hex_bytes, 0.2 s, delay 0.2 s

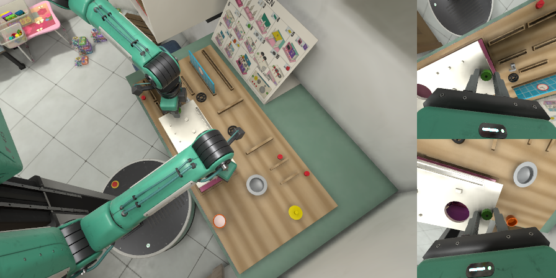R -15 670 148, 0 100 0, 84 0 -55, 33. L -145 671 363, 0 100 0, 6 0 100, 32. Base. Camera 1620, -5 93 35, 100 6 0

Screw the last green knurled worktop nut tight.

7F180A8077F8800251B438007F47FE80080D26CB47800800800
